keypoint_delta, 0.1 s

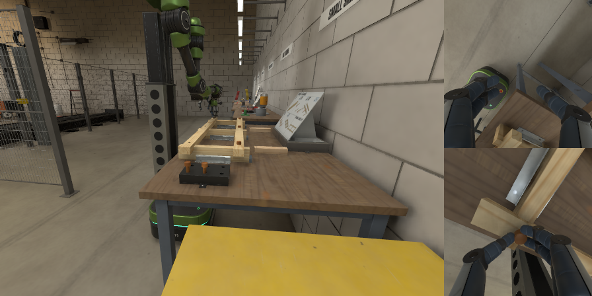R -70 206 1678, 3 99 -11, 51 -11 -85, 9, tips 0 -13 144, 12 12 145, -12 15 146. L -178 159 1966, 0 100 0, 91 0 41, 60, tips 0 39 146, 12 -38 146, -12 -38 147. Base. Camera 306, 0 29 96, 100 -1 0

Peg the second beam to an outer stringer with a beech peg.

R500509499504500491494502507t500522489i500482492m500476488 L500500500505500503497500499t500500500i500500500m500499500 B500500500
